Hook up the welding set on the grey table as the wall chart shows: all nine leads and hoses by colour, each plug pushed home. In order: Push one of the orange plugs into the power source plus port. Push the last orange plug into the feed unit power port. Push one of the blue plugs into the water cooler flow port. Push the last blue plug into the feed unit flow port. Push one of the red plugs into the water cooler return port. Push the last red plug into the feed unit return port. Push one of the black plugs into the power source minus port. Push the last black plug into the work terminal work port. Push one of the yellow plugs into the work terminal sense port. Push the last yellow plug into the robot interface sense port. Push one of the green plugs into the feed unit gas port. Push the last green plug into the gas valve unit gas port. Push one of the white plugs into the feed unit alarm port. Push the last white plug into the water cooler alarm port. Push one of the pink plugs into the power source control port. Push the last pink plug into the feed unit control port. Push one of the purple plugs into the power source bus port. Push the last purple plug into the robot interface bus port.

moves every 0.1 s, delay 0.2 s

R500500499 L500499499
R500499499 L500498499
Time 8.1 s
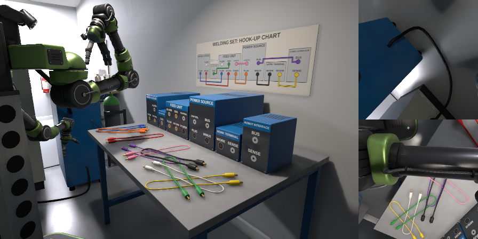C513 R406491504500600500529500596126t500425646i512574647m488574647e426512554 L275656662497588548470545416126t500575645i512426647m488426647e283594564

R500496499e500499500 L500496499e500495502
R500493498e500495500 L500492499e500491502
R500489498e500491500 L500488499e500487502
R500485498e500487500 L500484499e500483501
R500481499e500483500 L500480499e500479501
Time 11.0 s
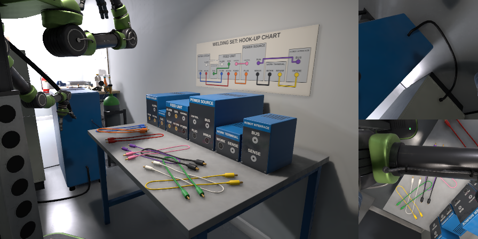C513 R406435504500600500529500596126t500425646i512574647m488574647e426456554 L275600662498588548470545416126t500575645i512426647m488426647e283540564

R500476498e500478501 L500475499e500473502
R500474498e500477500 L500474498e500473502
R500475498e500477501 L500474498e500473502
R500474498e500476501 L500473498e500473502
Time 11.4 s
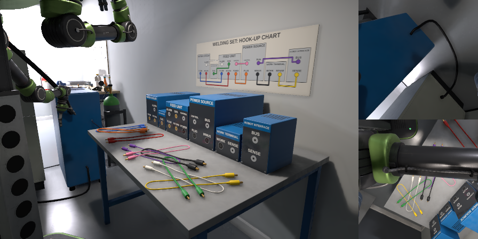C513 R406426504500600500529500596126t500425646i512574647m488574647e426448554 L275592662498588548470545416126t500575645i512426647m488426647e283531564

R500474498e500476501 L500473499e500473502
R500475499e500477501 L500474499e500473502
R500475499e499478501 L500474499e500473502
R500475499e499478501 L500475499e500473502
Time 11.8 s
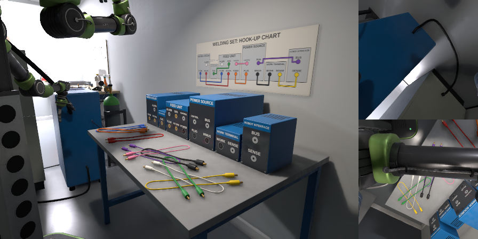C513 R406417504500600500529500596126t500425646i512574647m488574647e426439554 L275583662498588548470545416126t500575645i512426647m488426647e283523564

R500474498e500477500 L500473499e500473502
R500475498e500477500 L500474499e500473502
R500475498e500478500 L500474499e500473502
R500476498e500478501 L500475499e500473502
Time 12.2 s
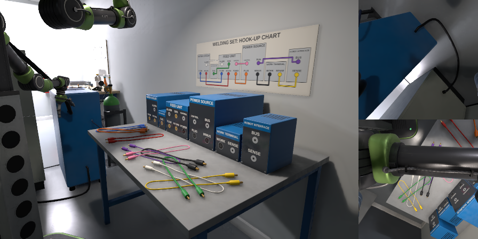C513 R406409504500600500529500596126t500425646i512574647m488574647e426430554 L275574662498588548470545416126t500575645i512426647m488426647e283514564

R500475498e500477501 L500474499e500473502
R500475498e500477501 L500474499e500473502
R500475498e500478501 L500475498e500473502
R500477498e500479501 L500476498e500473502
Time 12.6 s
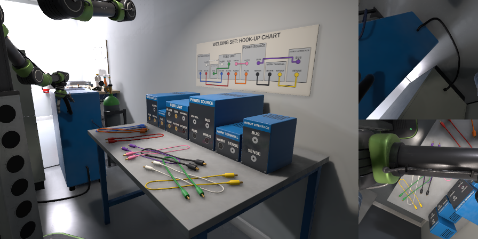C513 R406400504500600500529500596126t500425646i512574647m488574647e426422554 L275565663498588548470545416126t500575645i512426647m488426647e283505564

R500480498e500482501 L500479498e500472502
R500483498e500486501 L500482499e500476503
R500487499e500490501 L500486499e500481503
R500491499 L500491499e500488502
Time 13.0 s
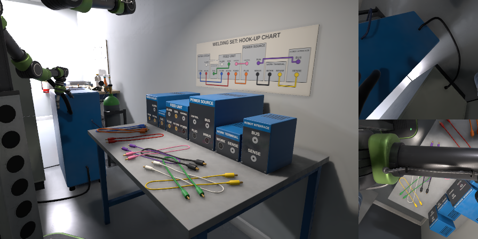C513 R406393504500600500529500596126t500425646i512574647m488574647e426414554 L275558662498588548470545416126t500575645i512426647m488426647e283496564

hold
L500497499
R500499498
hold
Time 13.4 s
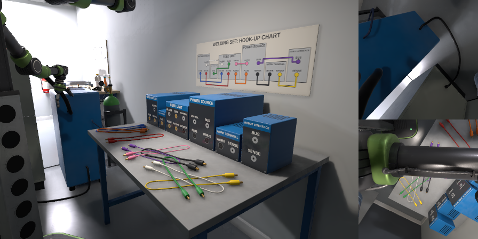C513 R406391504500600500529500596126t500425646i512574647m488574647e426412554 L275556663498588548470545416126t500575645i512426647m488426647e283494564

L500498498
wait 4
R500500498499499501500
R500501498497499502500
R500503498496498503500
R501503499494498503500
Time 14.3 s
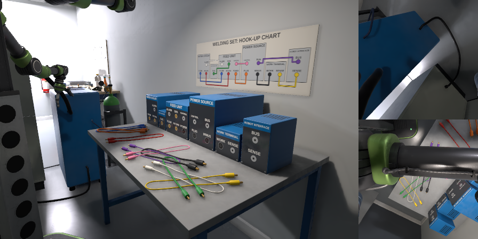C513 R406391504499600499529501596126t500425646i512574647m488574647e426413554 L275556662498588548470545416126t500575645i512426647m488426647e283494564

R501504499493497504500
R501505499492496505500
R500505499491495506500
R500506499489495507500
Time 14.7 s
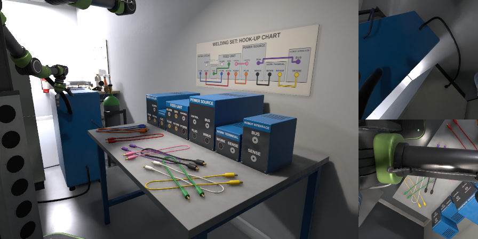C513 R406392504495600492526509596126t500425646i512574647m488574647e426418555 L275556662498588548470545416126t500575645i512426647m488426647e283494564

R501506499487495508500
R501506499486495509500
R501506499485494510500
R502506499484494511500
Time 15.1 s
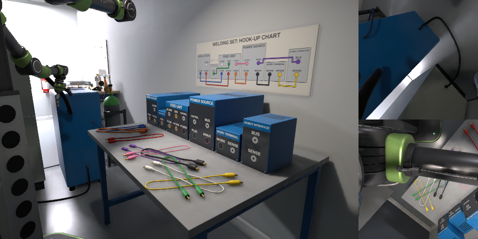C513 R406394504488597477519525595126t500425646i512574647m488574647e426428555 L275556662498588548470545416126t500575645i512426647m488426647e283494564

R502506499483494512500
R502506500482494513500
R503506500481494515500
R504505501480494516500
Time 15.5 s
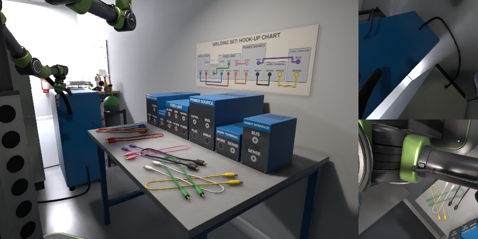C513 R406396504477588458507545589126t500425646i512574647m488574647e425442554 L275556662498588548470545416126t500575645i512426647m488426647e283494564

R504505502479494516500
R505504504477495517500
R506504505476495518500
R507504507475496519500
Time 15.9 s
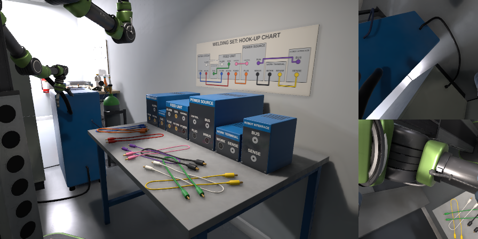C513 R407398504466569436491565575126t500425646i512574647m488574647e423459549 L275556662498588548470545416126t500575645i512426647m488426647e283494564

R508504509475496520500
R509505511474497520500
R510506514472497521500
R511507517471498521500
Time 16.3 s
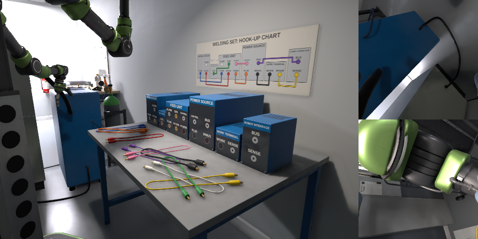C513 R410398507457537418470580552126t500425646i512574647m488574647e419477540 L275556662498588548470545416126t500575645i512426647m488426647e283494564

R512509519470499521500
R514511522469500521500
R515515524468501522500
R516519527468501522500
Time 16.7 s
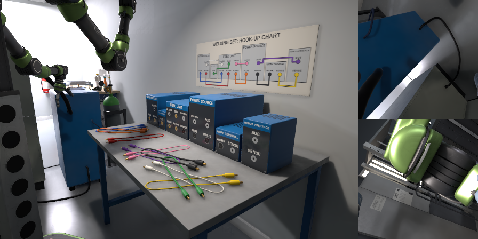C513 R414400514455495411448583521126t500425646i512574647m488574647e413495526 L275556662498588548470545416126t500575645i512426647m488426647e283494564

R516523529467502521500
R516528531466503520500
R516534532465503519500
R515540532464503519500
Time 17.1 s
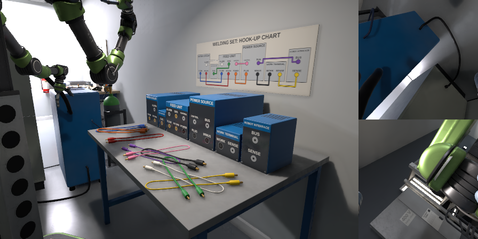C513 R419406524461450423428569492126t500425646i512574647m488574647e405509507 L275556662498588548470545416126t500575645i512426647m488426647e283494564

R514547531463504518500
R512553530462504517500
R511559527462504516500
R509565524462504515500
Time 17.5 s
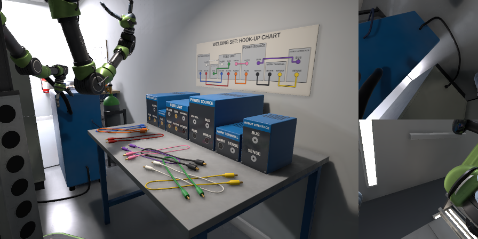C513 R425419537473415455415542470126t500425646i512574647m488574647e395517483 L275556662498588548470545416126t500575645i512426647m488426647e283494564

R506571519461504514500
R503576514461504513500
R500580507460505511500
R498583500460505510500
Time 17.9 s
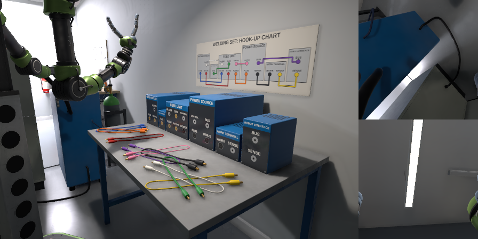C513 R428442547489401501408510462126t500425646i512574647m488574647e385517458 L275556662498588548470545416126t500575645i512426647m488426647e283494564

R495586493460505508500
R491587486460505507500
R487588479460504506500
R481588473459502505500
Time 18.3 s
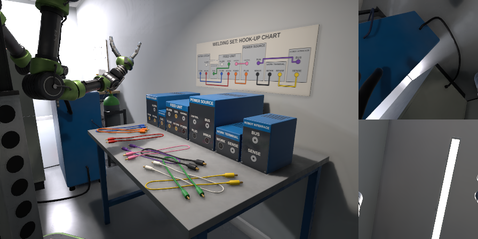C513 R427472548502412548406482470126t500425646i512574647m488574647e374510434 L275556662498588548470545416126t500575645i512426647m488426647e283494564

R471590472456498504500
R458591476451492501500
R449585485450485497500
R447574494453480494500
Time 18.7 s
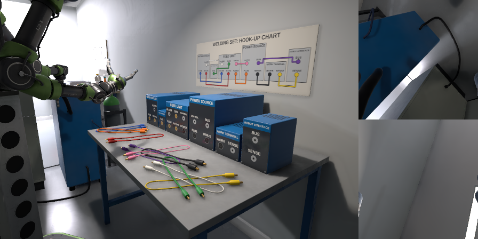C513 R420504541506447585407465485126t500425646i512574647m488574647e363497416 L275556662498588548470545416126t500575645i512426647m488426647e283494564

R453562500458478491500
R461553501462478490500
R470547499465480488500
R479542495466482488500
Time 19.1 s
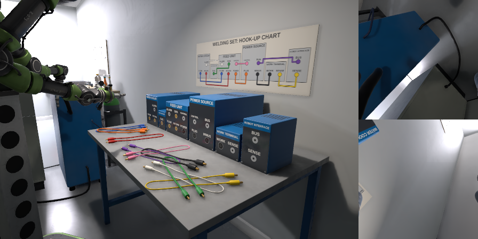C513 R402531539483500599408464484126t500425646i512574647m488574647e359492410 L275556662498588548470545416126t500575645i512426647m488426647e283493564

R488538489467485487500
R497534484468488487500
R504530480469491487500
R510526476471493487500
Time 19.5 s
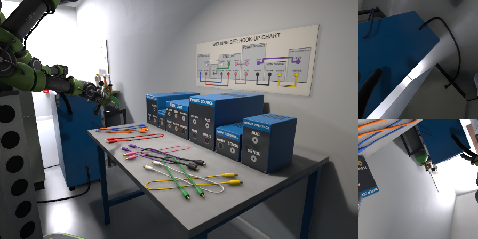C513 R394547537467542585407470478126t500425646i512574647m488574647e363493410 L275556662498588548470545416126t500575645i512426647m488426647e283494564

R515521474472495487500
R518516472474497488500
R519511471475499489500
R520507471477501489500
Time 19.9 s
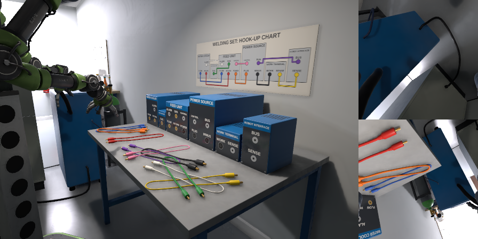C513 R398557528470573562405478479126t500425646i512574647m488574647e365496412 L275556662498588548470545416126t500575645i512426647m488426647e283494564

R521504471478502490500
R520501472480502490500
R519498473482503491500
R518496475483504492500
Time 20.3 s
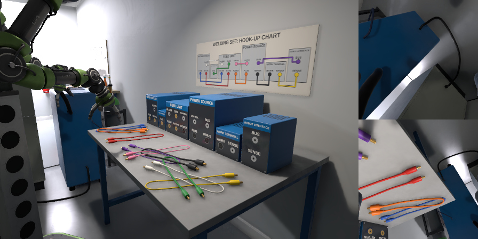C513 R405560518480590539402485485126t500425646i512574647m488574647e367497414 L275556662498588548470545416126t500575645i512426647m488426647e283494564

R517494477485505493500
R515493479487504493500
R512493480489504494500
R510493482490504495500
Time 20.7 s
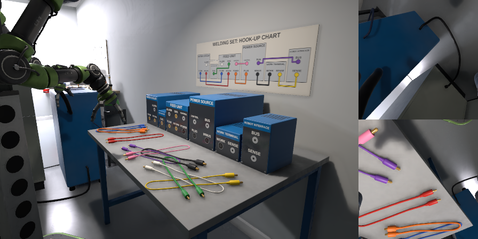C513 R412559509491597522401492492126t500425646i512574647m488574647e369499415 L275556662498588548470545416126t500575645i512426647m488426647e283494564

R509494485491504496500
R507495488493503497500
R505496490495503497500
R504496492496502498500
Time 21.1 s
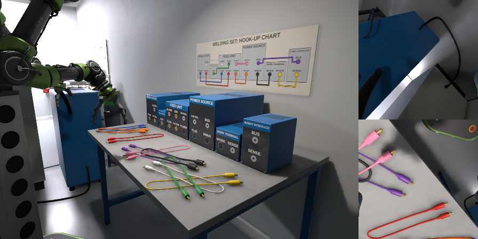C513 R415557503497599510400498497126t500425646i512574647m488574647e370499415 L275556662498588548470545416126t500575645i512426647m488426647e283494564

hold
hold
hold
hold
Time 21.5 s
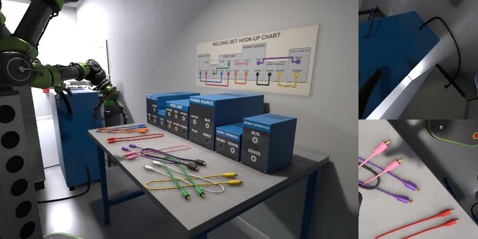C513 R417556501500600506400500500126t500425646i512574647m488574647e370500416 L275556662498588548470545416126t500575645i512426647m488426647e283494564

hold
hold
R501500498
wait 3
Rt500504500i500496500m500496500 L501504486499508501500t500496500i500504500m500504500
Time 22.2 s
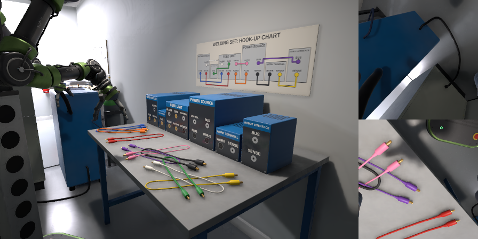C513 R417556500500600506400500500126t500425646i512574647m488574647e370500416 L275556662498588548470545416126t500575645i512426647m488426647e283494564

Rt500512500i500488500m500488500 L502509472497516501500t500488500i500512500m500512500
L502515458495526502500t500488500i500512500m500512500
Rt500511499i500490499m500490499 L502517452494533504500t500489500i500511500m500511500
Rt500511500i500489500m500489500 L503518450493538505500t500489500i500511500m500511500
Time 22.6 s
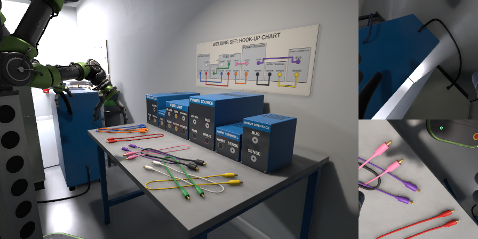C513 R417556501500600506400500500115t500433646i512565647m488565647e370500416 L276558657502589546460543419115t500567646i512434647m488434647e282499557

Ri500494500m500494500 L503518451493540506500t500489500i500511500m500511500
Rt500508501i500494501m500494501 L504518453494542507500t500489500i500511500m500511500
Rt500502500i500498500m500498500 L504518454495543508500t500489500i500511500m500511500
Rt500505500i500496500m500496500 L504517455496543509500t500489500i500511500m500511500
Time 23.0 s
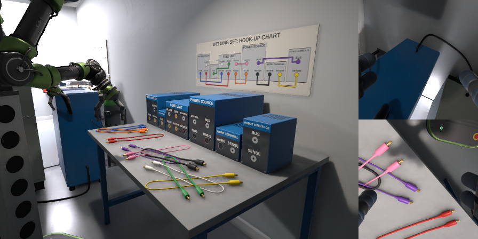C513 R417556500500600506400500500093t500445646i512555647m488555647e370500416 L277565640515593534426534442088t500553646i512448647m488448647e283508543

Rt500517499i500487500m500487500 L503516455497543509500t500489500i500511500m500511500
Rt500502500i500499500m500499500 L503516455498542509500t500489500i500512500m500512500
Rt500496500i500501500m500501500 L504516455499542510500t500488500i500512500m500512500
L504517455501542510500t500496499i500503499m500503499
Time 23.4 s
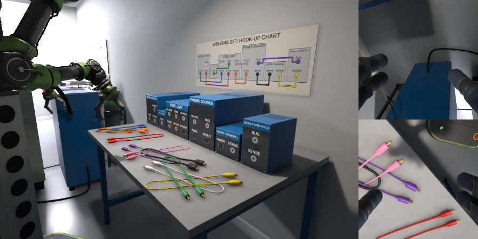C513 R417556500500600506400500500073t500456646i512547647m488547647e370500416 L278571624520596520404523487062t500540646i512461647m488461647e284515527

L504517454502543509500t500487497i500510498m500510498
L504518452503542509500t500496499i500503499m500503499
L504518451504541508500t500488497i500510498m500510498
L504518451504537507500t500503501i500500501m500500501
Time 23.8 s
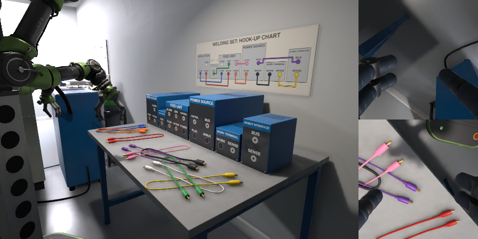C513 R417556500500600506400500500083t500449646i512550647m488550647e370500416 L280577609517598511408512537040t500528644i512471646m488471646e284518507

L504517454504531506500
L503515461504524504500
L503512469503517502500t500502501
L501507481i500499500m500499500
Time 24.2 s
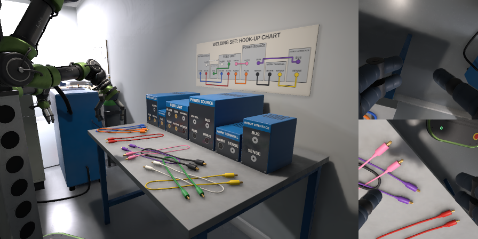C513 R417556500500600506400500500084t500449646i512550647m488550647e370500416 L281583592512599509431502572038t500528645i512473646m488473646e283517487

L501503491501504500500
L500501497
hold
hold
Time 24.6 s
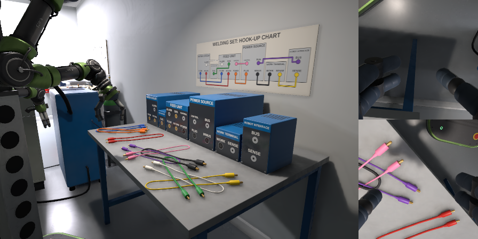C513 R417556500500600506400500500084t500449646i512550647m488550647e370500416 L282586586512599509440500580040t500529646i512472647m488472647e283516481

hold
B502499497
B506495488
R500500500 B513488476
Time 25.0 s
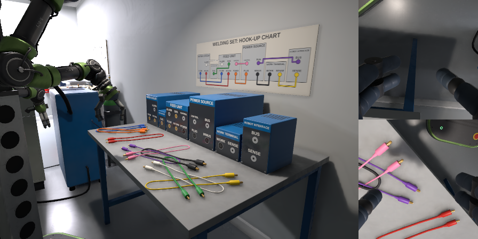C513 R417556500500600506400500500084t500449646i512550647m488550647e370500416 L282586586512599509440500580040t500529646i512472647m488472647e283516482

B520482464
B526476453
B530472443
B534468436
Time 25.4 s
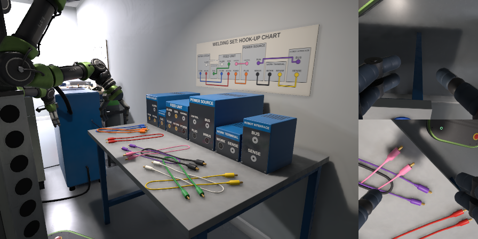C513 R429555496501600506401500510084t500449646i512550647m488550647e374500417 L304586595514599508449500586040t500529646i512472647m488472647e294516492

B537465430
B539462426
B539462425
B538463426
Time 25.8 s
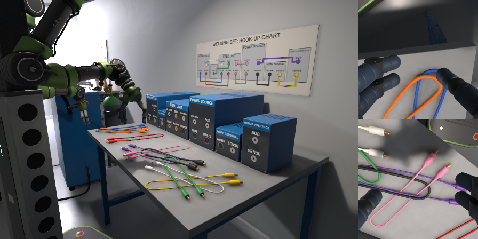C513 R453556485502600506405500531084t500449646i512550647m488550647e383500419 L352586608515599505468500595040t500529646i512472647m488472647e321516509

B536465429
B534467435
B530471443
B526476452
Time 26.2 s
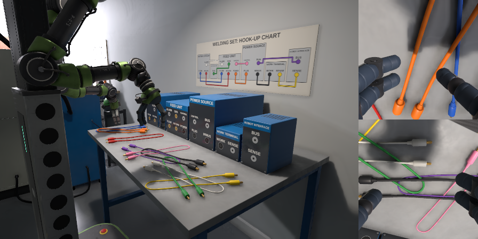C513 R475556468503600505414500551084t500449646i512550647m488550647e392500419 L403586610515599502489500599040t500529646i512472647m488472647e350516520

B520482462
B514488474
B507494487
hold
